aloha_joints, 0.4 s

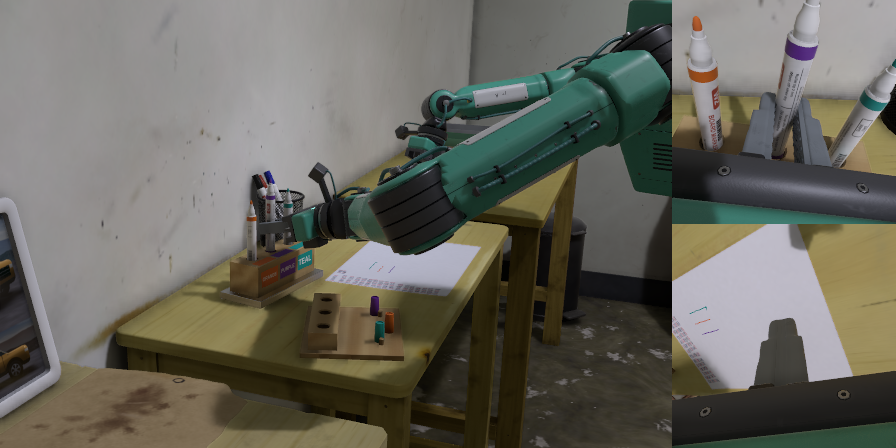R joints 75 35 -88 83 -83 63 -137, 658 -114 103, 0 43 -90, 0 -90 -43, 0. L joints 49 55 -77 102 -21 -51 -82, 711 327 118, 97 8 -25, 8 -100 0, 15. Torso joints 714. Camera -248 1451 550, 56 -78 -28, -81 -59 2
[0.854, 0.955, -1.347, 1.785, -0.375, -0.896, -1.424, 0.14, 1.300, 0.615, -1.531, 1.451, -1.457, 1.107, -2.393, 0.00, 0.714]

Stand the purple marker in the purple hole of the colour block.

[0.838, 0.943, -1.347, 1.764, -0.401, -0.890, -1.404, 0.00, 1.300, 0.615, -1.531, 1.451, -1.457, 1.107, -2.393, 0.00, 0.714]
